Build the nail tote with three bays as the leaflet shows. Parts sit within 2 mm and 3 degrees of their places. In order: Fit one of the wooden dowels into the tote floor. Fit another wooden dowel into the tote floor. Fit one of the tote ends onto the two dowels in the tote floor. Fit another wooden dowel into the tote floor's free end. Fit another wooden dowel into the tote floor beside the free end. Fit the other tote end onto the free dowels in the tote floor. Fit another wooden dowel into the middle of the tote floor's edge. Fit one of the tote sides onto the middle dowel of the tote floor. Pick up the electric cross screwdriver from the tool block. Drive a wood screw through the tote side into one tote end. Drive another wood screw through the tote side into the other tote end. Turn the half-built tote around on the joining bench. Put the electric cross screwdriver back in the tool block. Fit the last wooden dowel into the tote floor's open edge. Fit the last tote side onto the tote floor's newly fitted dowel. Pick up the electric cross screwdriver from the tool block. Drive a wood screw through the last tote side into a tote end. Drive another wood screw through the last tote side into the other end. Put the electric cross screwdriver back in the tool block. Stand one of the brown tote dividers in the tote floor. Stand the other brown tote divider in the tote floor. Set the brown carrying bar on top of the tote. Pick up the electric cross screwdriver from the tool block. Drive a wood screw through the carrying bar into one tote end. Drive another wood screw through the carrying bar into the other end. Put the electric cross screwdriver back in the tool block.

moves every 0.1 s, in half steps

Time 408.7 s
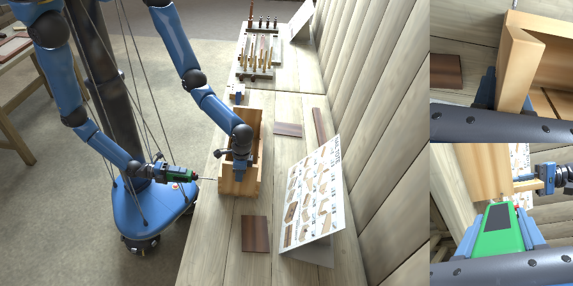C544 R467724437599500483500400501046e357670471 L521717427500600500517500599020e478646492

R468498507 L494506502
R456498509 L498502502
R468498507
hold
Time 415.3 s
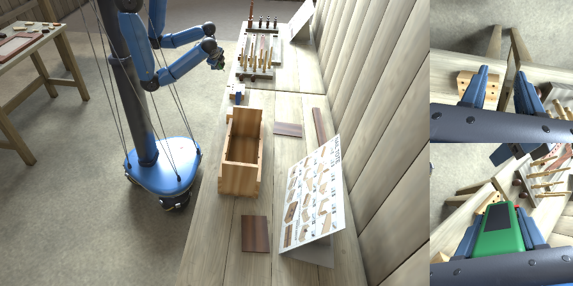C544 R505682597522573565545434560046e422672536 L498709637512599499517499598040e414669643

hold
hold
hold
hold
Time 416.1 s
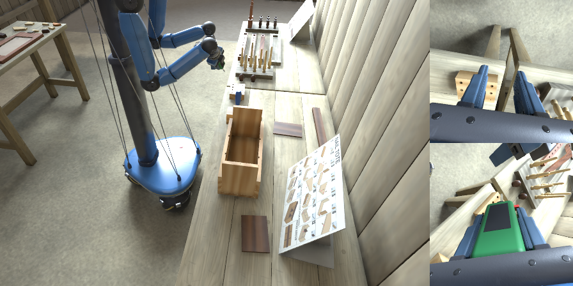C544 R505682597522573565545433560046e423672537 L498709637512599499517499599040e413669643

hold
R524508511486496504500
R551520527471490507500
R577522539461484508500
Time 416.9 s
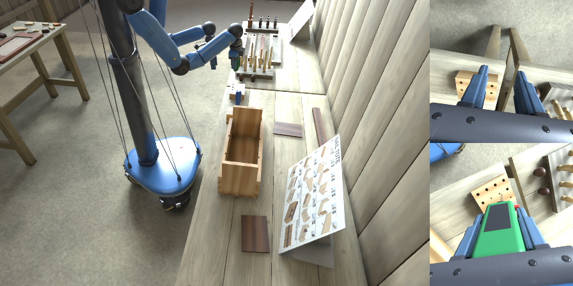C544 R530690610505595531534469589046e460658557 L498709637512599499517499599040e414669643

R558498551461478503500
R544494543464480503500
R530488533469482503500
R515490518478488502500
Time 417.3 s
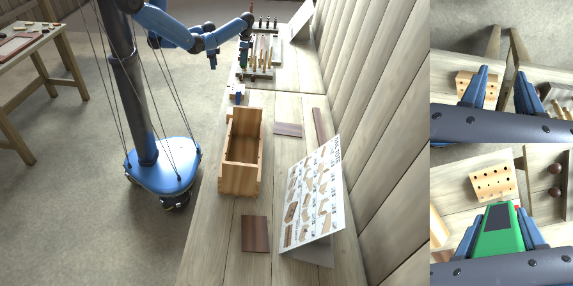C544 R540689619499600504520496598046e475640573 L498709637512599499517499599040e413669643

R506492506
hold
hold
R498502499
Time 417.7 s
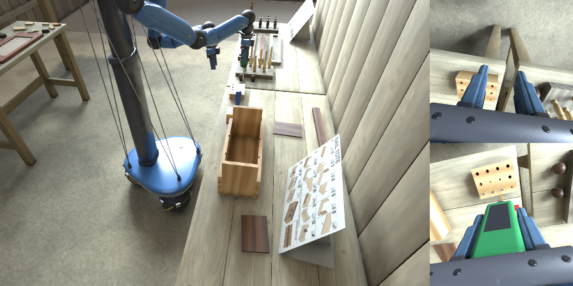C544 R541688620499600500518500598046e476637575 L498709636512599499517499599040e413669643

R499528502
R499552502
R499548502
R500534500
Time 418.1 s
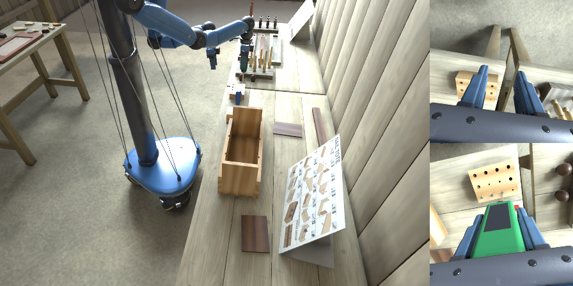C544 R541697620498600500518500598046e476638575 L498709637512599499517499599040e413669643

R498522499
R498514499
R498512499
hold
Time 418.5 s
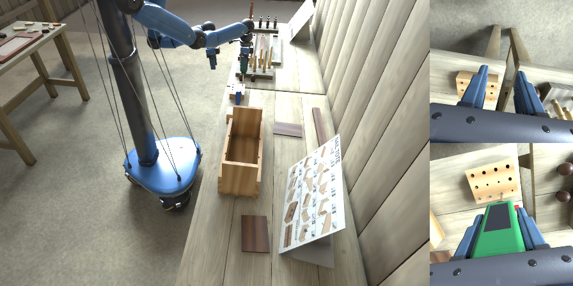C544 R541700620499600501518500598046e476637575 L498708636512599499517499599040e413669643

hold
hold
hold
hold
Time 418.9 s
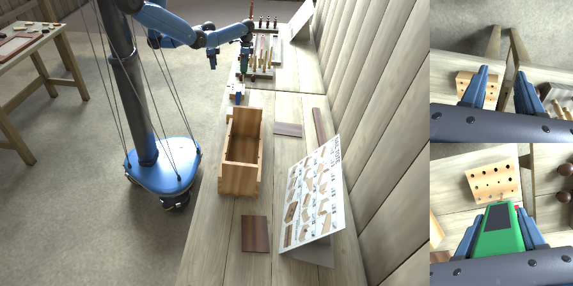C544 R541700621499600500518500598046e476637575 L498709637512599499517499599040e413669643

R497504498
R497500498
hold
hold
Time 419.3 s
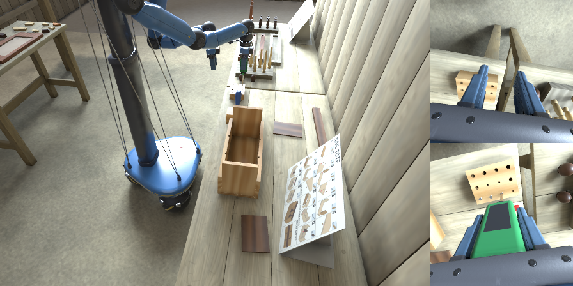C544 R541700620499600500518500598046e476638575 L498709636512599499517499599040e413669643

hold
hold
R500492500
R500484500
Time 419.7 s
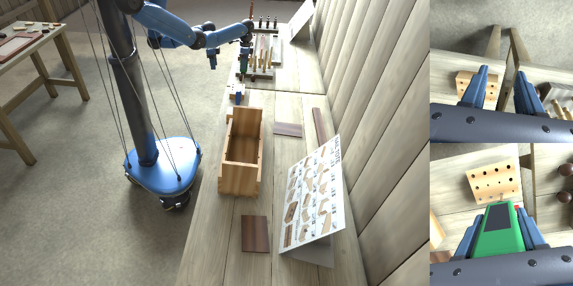C544 R541700620499600500518500598046e476638575 L498709636512599499517499599040e413669643

R500478500
R500478500
R498478499
R500478500
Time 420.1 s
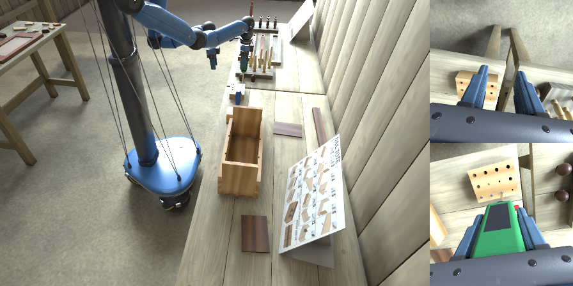C544 R541696620499600500518500598046e476638575 L498709637512599499517499599040e413669643

R500480500
R500478500
R500466500
R500458500
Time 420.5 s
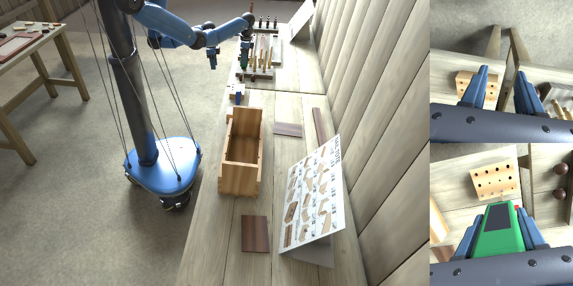C544 R541691620498600500518500598046e476638575 L498709637512599499517499599040e413669643

R500470500
R498488499
hold
hold
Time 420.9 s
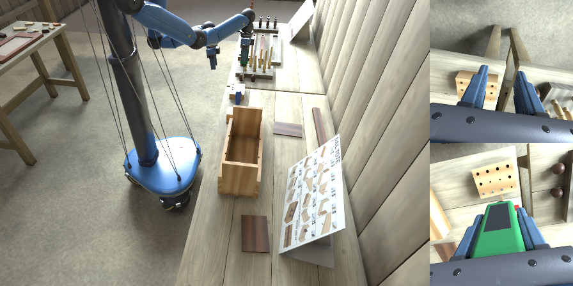C544 R541687620499600500518500598046e476637575 L498709637512599499517499599040e413669643

R499528502498500499500
R499558502
R499558502
R500540500
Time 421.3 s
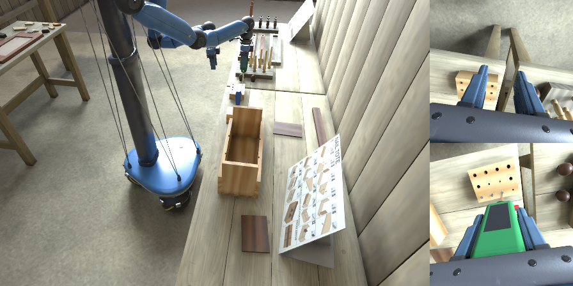C544 R541698620499600499518501598046e476638575 L498709637512599499517499599040e413669643

R500526500
R500516500
R498512499
hold
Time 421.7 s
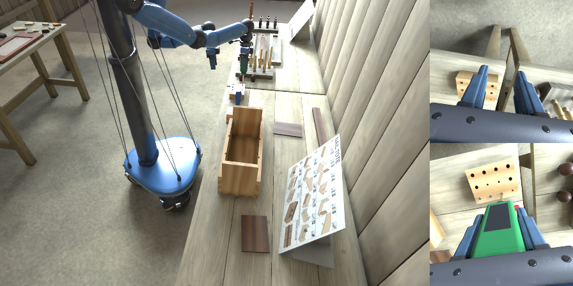C544 R541700621499600500518500598046e476637575 L498708636512599499517499599040e413669643

hold
hold
hold
R497506496
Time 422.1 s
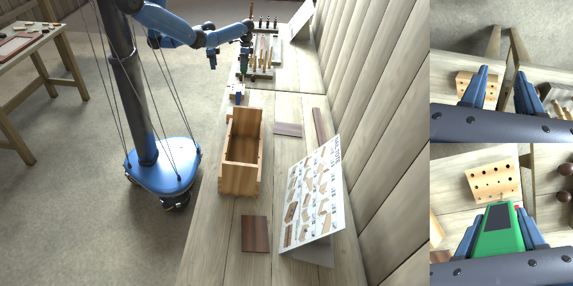C544 R541700621499600500518500598046e476637575 L498709636512599499517499599040e413669643

R497504498
R498500499
hold
hold
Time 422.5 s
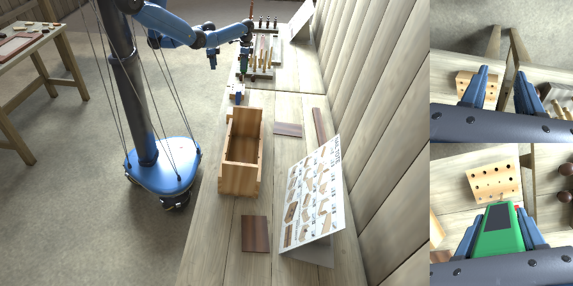C544 R541700620499600500518501598046e476637575 L498709636512599499517499599040e413669643

R498498499
R498492499
R500484500
R500478500
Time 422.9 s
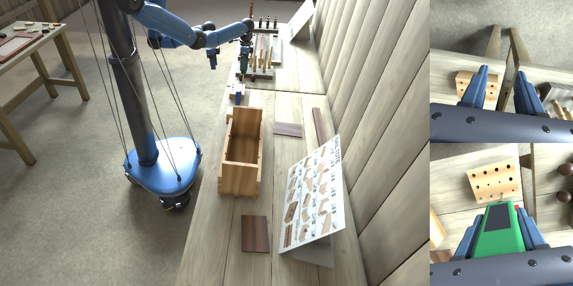C544 R541698620499600500518501598046e476638575 L498709637512599499517499599040e413669643

R500478500
R500480500
R500478500
R500478500
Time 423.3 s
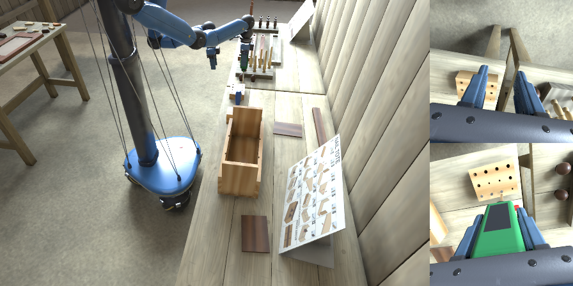C544 R541694620499600499518501598046e476638575 L498709637512599499517499599040e413669643

R500478500
R500466500
R498456499
R499470502
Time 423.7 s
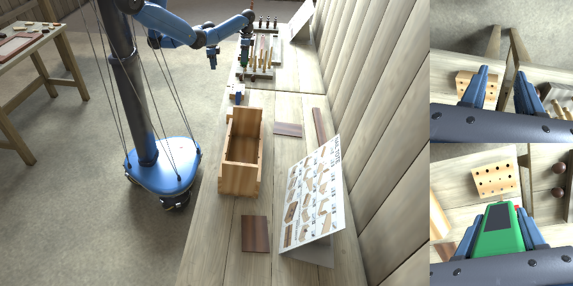C544 R541687620499600500518500598046e476637575 L498709637512599499517499599040e413669643

R499488502
hold
hold
R499530497
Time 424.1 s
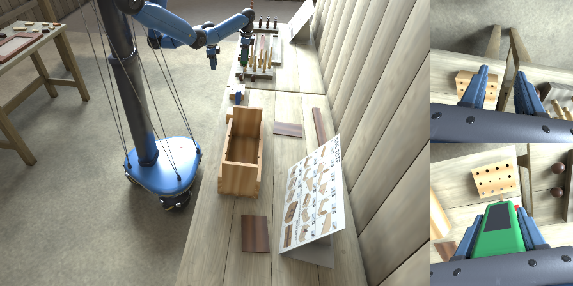C544 R541687621499600500518501598046e476637576 L498709637512599499517499599040e413669643

R499560497
R498560499
R500540500
R500526500
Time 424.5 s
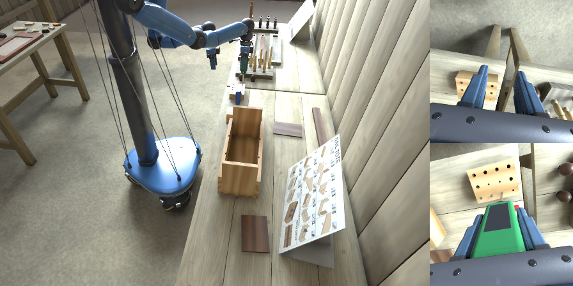C544 R541699620499600499518501598046e476638575 L498709637512599499517499599040e413669643

R500516500
R497512498502498501500
hold
hold
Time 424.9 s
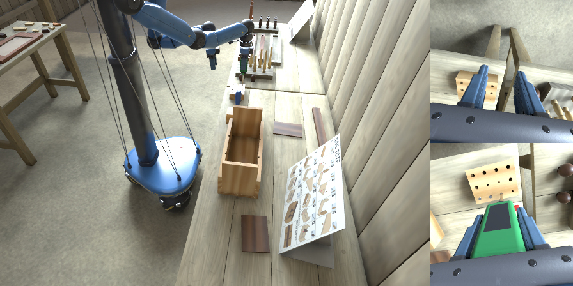C544 R541700620499600501517500599046e476638575 L498708636512599499517499599040e413669643

hold
hold
hold
R498504499
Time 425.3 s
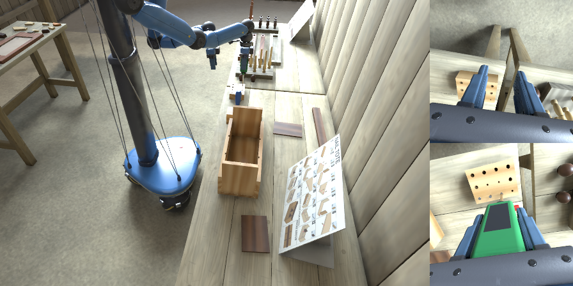C544 R541700620499600501517500599046e476638575 L498709636512599499517499599040e413669643

R498500499
hold
hold
hold
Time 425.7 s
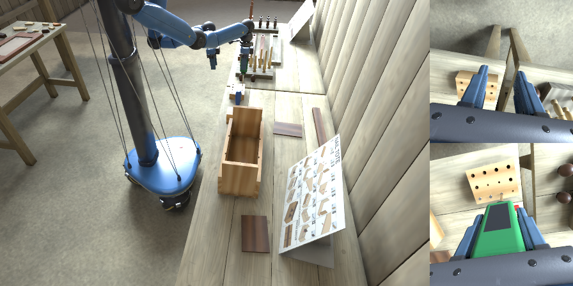C544 R541700620499600500517500599046e476638575 L498709637512599499517499599040e413669643

hold
R500498500
R500496500
R500492500
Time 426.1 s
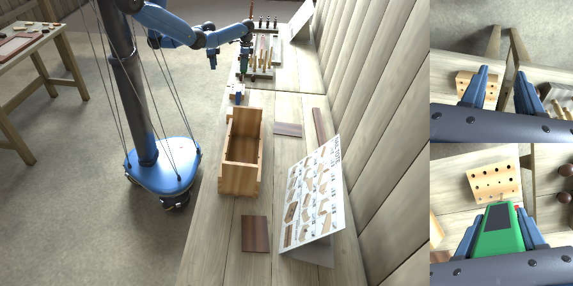C544 R541700620499600500517500599046e476638575 L498709637512599499517499599040e413669643

R500490500
R500488500
R500488500
hold
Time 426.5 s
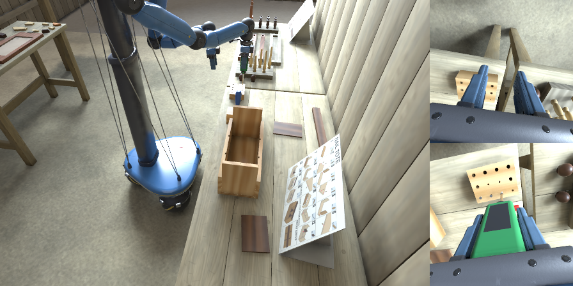C544 R541698620499600500517500599046e476638575 L498709637512599499517499599040e413669643

hold
hold
R498492499
R498488499
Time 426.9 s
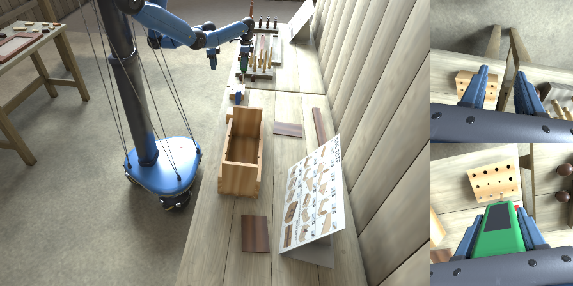C544 R541697620499600500517500599046e476638575 L498709637512599499517499599040e413669643

R498488499
R498488499
R500486500
R500484500
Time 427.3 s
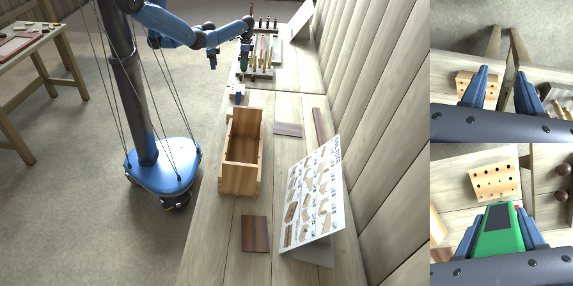C544 R541695620499600500517500599046e476638575 L498709637512599499517499599040e413669643

R500482500
R500482500
R500480500
R498478499
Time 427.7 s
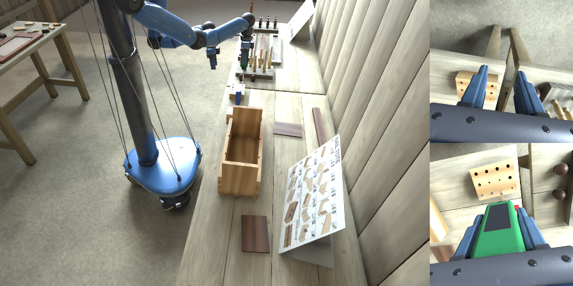C544 R541691620499600500517500599046e476638575 L498709637512599499517499599040e413669643

R498472499
R500470500
R500478500
hold
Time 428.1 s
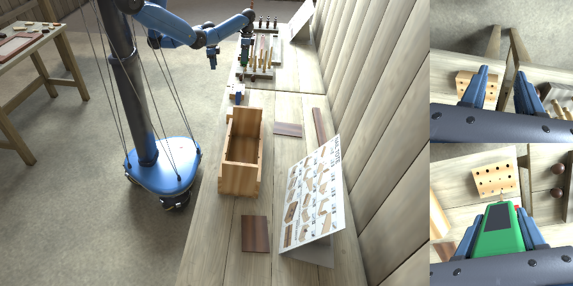C544 R541687620499600500517500599046e476637575 L498709637512599499517499599040e413669643

hold
R499486502503498502500
R498474503510492503500
R497474501524482507500
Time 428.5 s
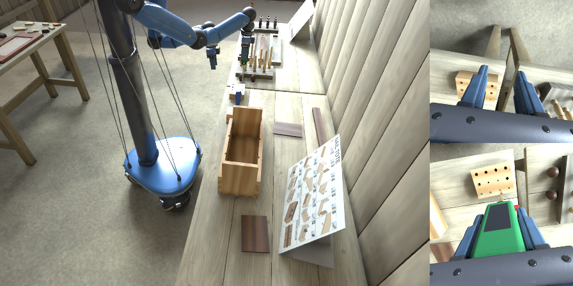C544 R541684621497600506512495599046e477637574 L498709637512599499517499599040e413669643

R496486495537474512500
R495496484547470510500
R493502471553470507500
R489510459559476501500
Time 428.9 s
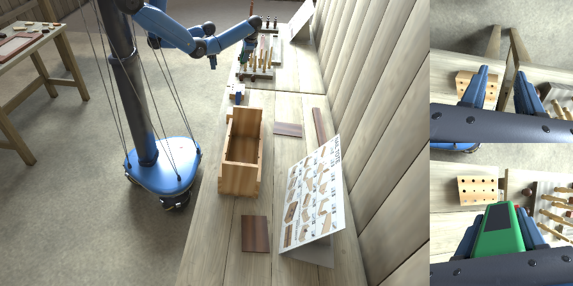C544 R540683616486591539493459591046e477643563 L498709637512599499517499599040e413669643

R482518451560482495500
R472522448561488489500
R464520450562494484500
R453518457561502482500
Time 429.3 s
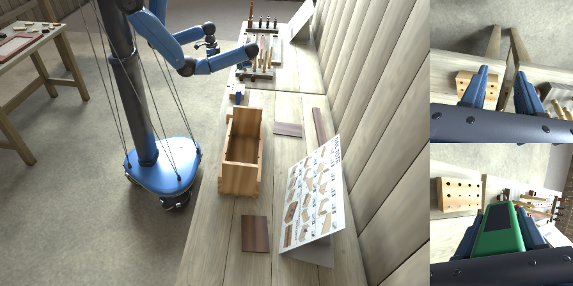C544 R534688605489565576481424562046e465658546 L498709636512599499517499599040e413669643

R446514465557510480500
R438506472556516479500
R435496477556522479500
R433488481553530479500
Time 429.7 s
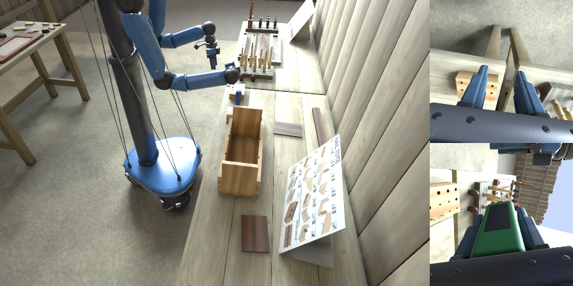C544 R520689599510528596473408530046e438669537 L498709636512599499517499599040e413669643

R428484480549536482500
R426480477546540487500
R424480471542546494500
R425488462536550502500
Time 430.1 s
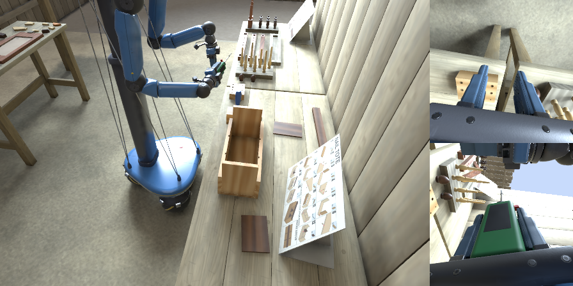C544 R504686593543495590472404508046e405671534 L498709636512599499517499599040e413669643

R425500453530550508500
R437512453520542514500
R451516461510532515500
R474510481507518508500
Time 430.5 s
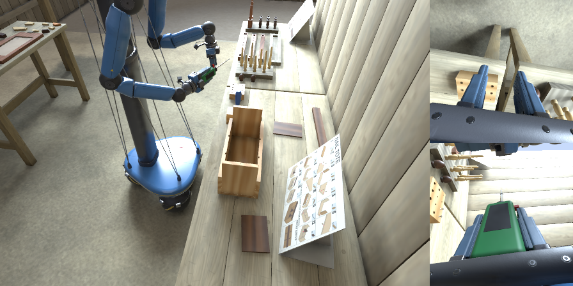C544 R491688584568490573482402503046e380664529 L498708636512599499517499599040e413669643

R493502496
R502498501
hold
hold
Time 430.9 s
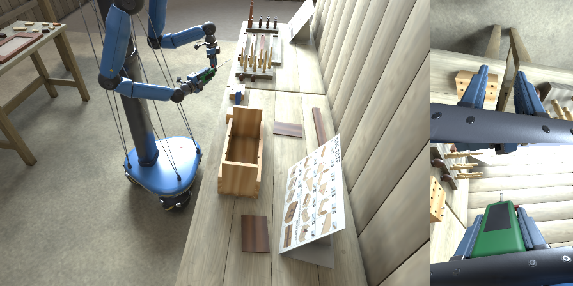C544 R491688584568489572483402502046e379663527 L498709637512599499517499599040e413669643

hold
B500501497
B499503487
B498505472
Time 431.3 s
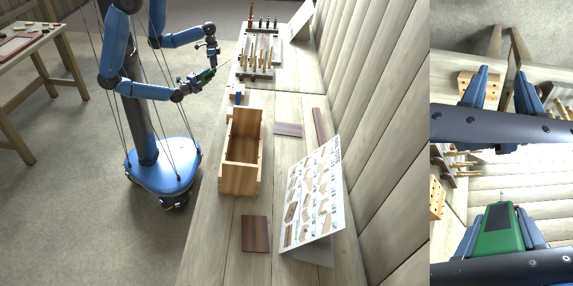C544 R491688582570489570483402502046e378663528 L499709635512599499520499598040e414669643

B497508458
B497511447
B496513438
B496514432
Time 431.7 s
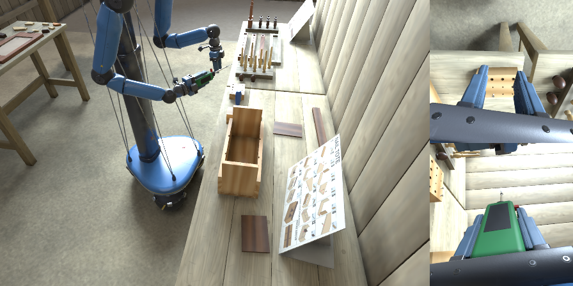C544 R487688573581489557483402505046e368663538 L505709624511599497536499593040e422669646

B496514429
B496514429
B496513431
B497512438
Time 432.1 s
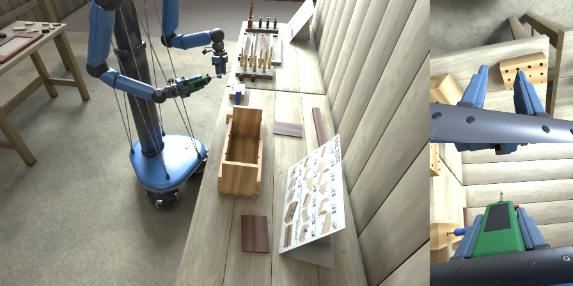C544 R481688563592489539485402509046e357663554 L509709609510599494555499583040e433669648

B497511447
B498508459
B498505472
B499503487
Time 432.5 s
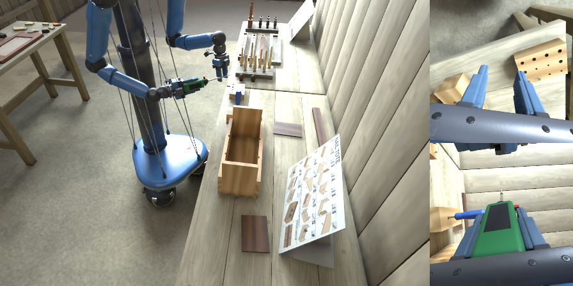C544 R478688558595489528486402511046e352663565 L510709601510599493564499577040e440669648

hold
hold
hold
hold
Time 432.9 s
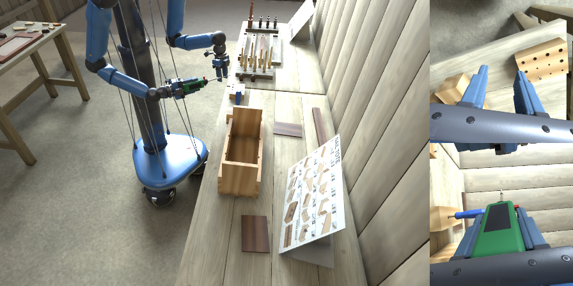C544 R478688558595489528486402511046e352663566 L510709600510599493564499577040e440669648

R492516488506504506500 L514480474494490494505
R484534476512510512500 L527460444486478488500
R476544468516514514500 L537448418480474486500
R472550466518516512500 L541442402478474486500
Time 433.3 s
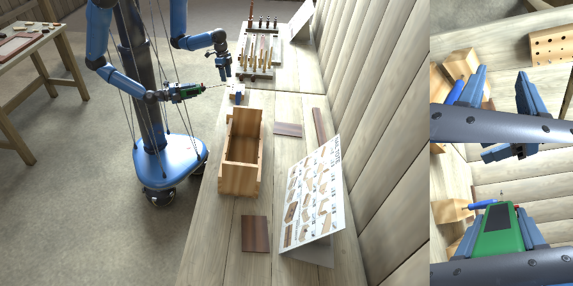C544 R474696553598495520495400502046e351662569 L516700587520597485551503586045e446670646

R472550466516516510500 L541444394478478488500
R472548466514514506500 L539450390478484492500
R474544468510514502500 L537456390480488496500
R476542468504514500500 L537464390486490498500
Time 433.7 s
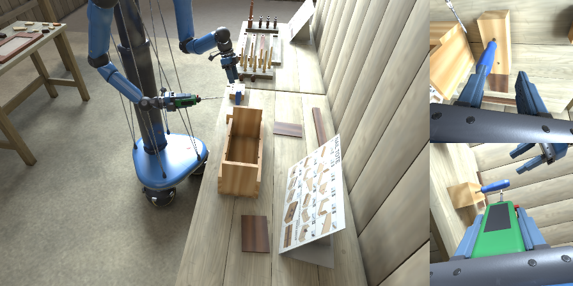C544 R467707546600497509498400493046e353662574 L525689563527593474541514590045e460672634

R476540466498516498500 L537474388492492500500
R476542464494518498500 L537484388498494504500
R478544462492518500500 L539496390506492510500
R484542460490518502500 L539506394514490514500
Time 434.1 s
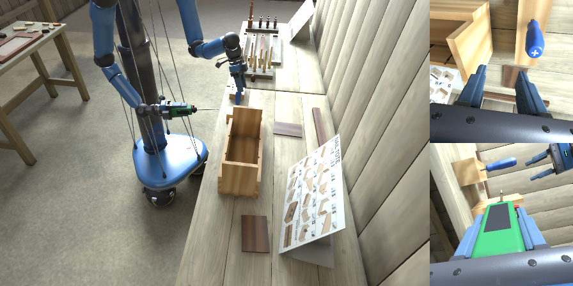C544 R462716538600497496496400498046e359663578 L533687538524594477534514593045e475667613

R492538462490516504500 L533516404518488520500
R498534464492514504500 L525520414522486524500
R506524470498512504500 L515520428522486528500
R514516480504510504500 L503516442520484530500
